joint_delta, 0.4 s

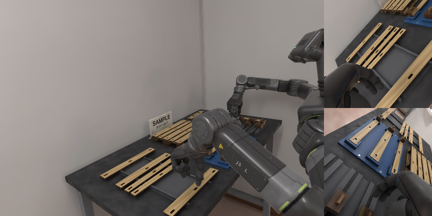R joints 101 61 -83 81 124 -84 -70, 513 -310 66, 0 1 -100, -1 100 1, 43, tips 15 18 124, 23 76 126, 6 76 126, -10 40 66, -22 39 60. L joints 121 110 -83 122 101 -79 -4, 336 452 129, 0 0 -100, -96 29 0, 41, tips 15 -19 125, 24 -75 126, 6 -75 126, -10 -40 66, -21 -39 60. Torso joints 169. Base. Camera 14 907 502, 65 -71 -27, -75 -66 -8

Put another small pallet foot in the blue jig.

R484500500482494501476500t500500500m500500500r500500499l500500500 L500500500500500500500501t500500500i500500500m500500500r500500500l500500500 B500500500
